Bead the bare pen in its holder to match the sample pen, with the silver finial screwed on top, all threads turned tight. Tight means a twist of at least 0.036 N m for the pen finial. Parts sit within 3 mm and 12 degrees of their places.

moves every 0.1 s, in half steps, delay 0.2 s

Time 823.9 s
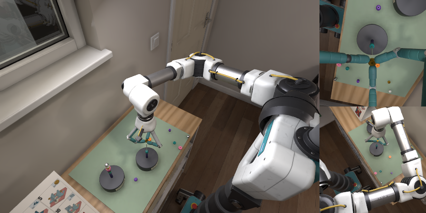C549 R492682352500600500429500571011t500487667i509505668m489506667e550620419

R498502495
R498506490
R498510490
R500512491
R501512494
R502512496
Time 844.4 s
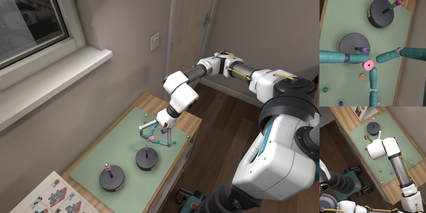C549 R492680354451586486436475573019t500484667i512507666m485510667e582626434

hold
R499498497502500501500
hold
hold
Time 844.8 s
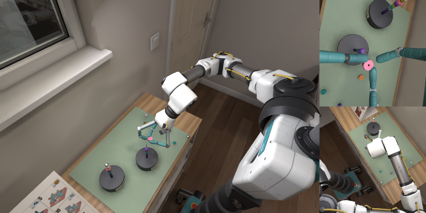C549 R491680354450586486436475573019t500484667i512507666m485509667e581627433

R500498496
R499498493
R494498489
R491500487
R490500484
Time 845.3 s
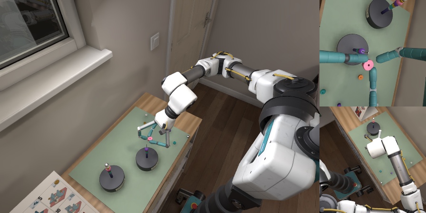C549 R491680354450586487436474573019t500484667i512507666m485509667e580627433

R490500484
R491500487
R491502487
R491504487
